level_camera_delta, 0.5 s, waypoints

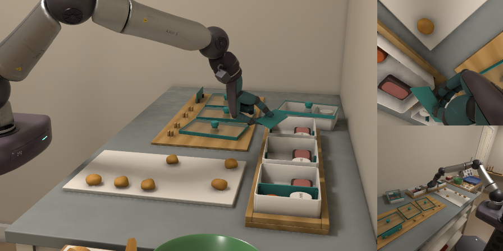R 199 358 1237, 91 41 6, -42 88 23, 0, tips 15 40 124, 24 53 125, 6 54 125, -10 43 56, -22 42 51. Base. Camera 1322, 0 30 96, 100 0 0

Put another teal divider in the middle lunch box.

R505495485510519514500t501512496i499496499m500495497r500500500l500500500 B500500500
